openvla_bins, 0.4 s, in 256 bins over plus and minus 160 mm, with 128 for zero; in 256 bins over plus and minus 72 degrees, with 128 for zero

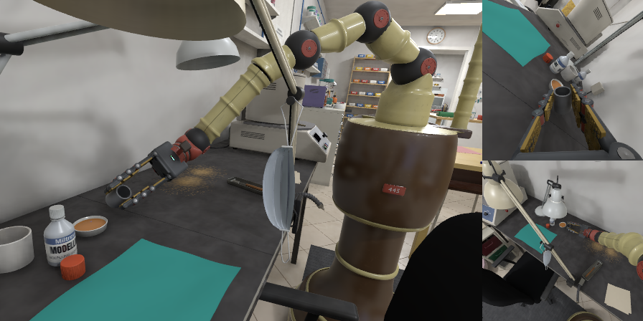R -271 76 594, -49 48 -72, -59 -80 -13, 36. Camera 313, 8 -96 -28

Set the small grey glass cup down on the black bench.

130 127 131 98 153 85 49
